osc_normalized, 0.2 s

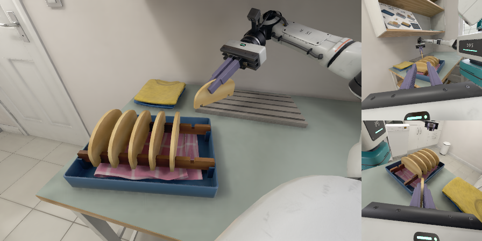R 426 -380 130, 6 81 -58, 100 -8 0, 7. L 493 178 179, -13 -99 -1, -99 13 0, 35. Base. Head -37 38. Camera 139 -52 334, 63 -47 -61, -60 -80 0

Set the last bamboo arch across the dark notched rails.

[-0.145, 0.229, 0.027, 0.003, -0.011, 0.221, 0.99, 0.000, 0.000, 0.000, 0.000, 0.000, 0.000, 0.46, 0.000, 0.000, 0.000, 0.000, 0.000]
